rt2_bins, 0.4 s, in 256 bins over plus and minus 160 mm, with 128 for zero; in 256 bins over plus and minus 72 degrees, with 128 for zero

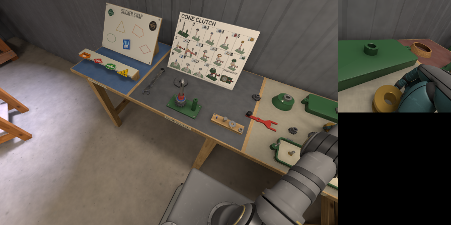R 667 -303 836, 37 21 -90, 49 -87 0, 27, tips 13 11 105, 13 65 106, 6 36 62. Base. Camera 1 193 1460, 48 28 -83, 50 -87 0

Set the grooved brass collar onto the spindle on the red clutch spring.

0 128 128 128 128 128 128 224 129 137 126 129 117 126 128 128 126 128 128 128
